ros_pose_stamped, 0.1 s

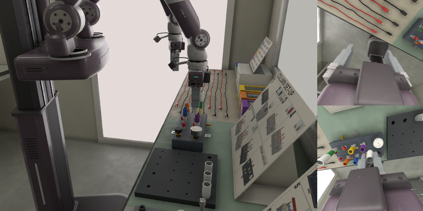R 476 -173 946, 1 -1 -100, -27 -96 1, 22. L 444 219 984, 0 0 -100, 0 -100 0, 94. Base. Camera 294 -1039 1297, 5 92 -38, 100 -6 -1
right_pose: {position: {x: 0.4765, y: -0.1727, z: 0.9457}, orientation: {x: 0.990, y: -0.139, z: 0.006, w: 0.007}}
right_gripper: {position: 0.0218}
left_pose: {position: {x: 0.4440, y: 0.2193, z: 0.9836}, orientation: {x: -1.000, y: 0.000, z: 0.001, w: 0.000}}
left_gripper: {position: 0.0940}
base: {forward: 0.0000, left: 0.0000, turn_left: 0.000}

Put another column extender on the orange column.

right_pose: {position: {x: 0.4708, y: -0.1125, z: 0.9552}, orientation: {x: 0.990, y: -0.139, z: 0.004, w: 0.002}}
right_gripper: {position: 0.0187}
left_pose: {position: {x: 0.4439, y: 0.2193, z: 0.9836}, orientation: {x: -1.000, y: 0.000, z: 0.001, w: 0.000}}
